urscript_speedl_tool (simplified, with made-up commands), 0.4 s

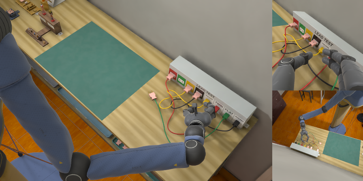R 296 1164 694, 28 55 79, 95 -30 -13, 29, tips 0 -27 177, 15 24 178, -15 25 178. Base. Camera 1261, 0 83 56, 100 0 0

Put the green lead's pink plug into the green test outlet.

speedl(in_tool([0.081, -0.181, 0.007, 0.59, 0.10, -0.35]), a=5)
rq_move(207)
set_thumb([0.000, 0.000, 0.000])
set_index([0.000, 0.000, 0.000])
set_middle([0.000, 0.000, 0.000])
set_base([0.000, 0.000, 0.000])
